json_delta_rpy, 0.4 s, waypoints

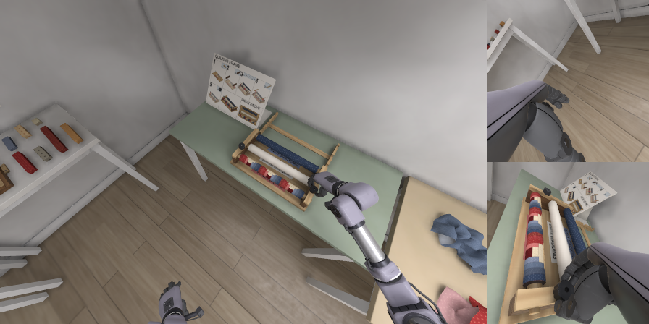R 410 -358 904, 0 0 -100, 98 19 0, 31, tips 15 21 124, 22 66 125, 5 66 125, -11 40 66, -27 38 59. L 85 265 753, -25 5 -97, -87 -45 20, 96, tips 15 12 123, 26 -105 124, 5 -106 125, -16 -106 122, -40 -102 103. Base. Camera 224 -10 1597, 47 -7 -88, -16 -99 0

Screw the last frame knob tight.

{"right": {"position": {"x": -1.0, "y": -0.5, "z": -0.5}, "rotation": {"roll": 0.1, "pitch": 0.1, "yaw": -0.7}, "grip": 0.11, "thumb": {"thumb_x": 4.1, "thumb_y": 36.1, "thumb_z": -12.1}, "index": {"index_x": -1.1, "index_y": -18.3, "index_z": -6.2}, "middle": {"middle_x": 0.0, "middle_y": -17.4, "middle_z": -7.6}, "ring": {"ring_x": 0.0, "ring_y": 0.0, "ring_z": -4.7}, "little": {"little_x": 0.0, "little_y": 0.0, "little_z": -3.0}}, "left": {"position": {"x": -0.4, "y": 0.1, "z": 0.4}, "rotation": {"roll": -0.1, "pitch": -0.2, "yaw": 0.0}}, "base": {"forward": 0.0, "left": 0.4, "turn_left": 0.0}}
